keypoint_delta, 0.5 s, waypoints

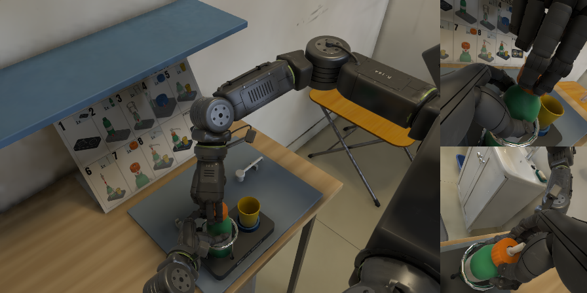R -22 615 437, 2 100 0, -10 0 -99, 33, tips 12 16 104, 20 62 105, 6 61 105, -8 36 47, -18 35 43. L -25 672 435, 73 48 50, 56 1 -83, 48, tips 14 -9 104, 21 -70 105, 6 -70 105, -9 -36 47, -18 -35 43. Base. Camera 800, -2 70 71, 100 3 0

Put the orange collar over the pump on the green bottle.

R499502499525499471471501533t503521495i498489498m500492498r500500500l500500500 L499503503493501508510503484t501464490i497517497m499519495r500500500l500500500 B500500500
